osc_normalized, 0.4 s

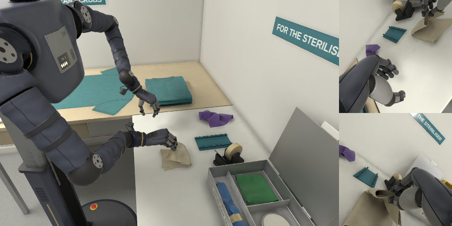R 454 86 937, 63 15 -76, 74 19 64, 0, tips 15 36 126, 22 51 126, 3 52 127, -13 47 122, -28 49 109. L 318 300 952, 1 0 -100, -99 15 -1, 41, tips 16 -19 124, 21 -75 125, 3 -75 125, -13 -76 121, -27 -78 109. Base. Camera 496 -663 1611, -6 83 -56, 100 6 -1

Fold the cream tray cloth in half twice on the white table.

[-0.004, -0.005, -0.011, 0.000, 0.000, 0.000, 1.00, 0.000, 0.000, 0.000, 0.000, 0.000, 0.000, 0.000, 0.000, 0.000, 0.000, 0.000, 0.000, 0.000, 0.000, 0.000, 0.000, 0.000, 0.000, 0.000, 0.000, 0.000, 0.14, 0.000, 0.000, 0.000, 0.000, 0.000, 0.000, 0.000, 0.000, 0.000, 0.000, 0.000, 0.000, 0.000, 0.000, 0.000, 0.000, 0.000, 0.000]
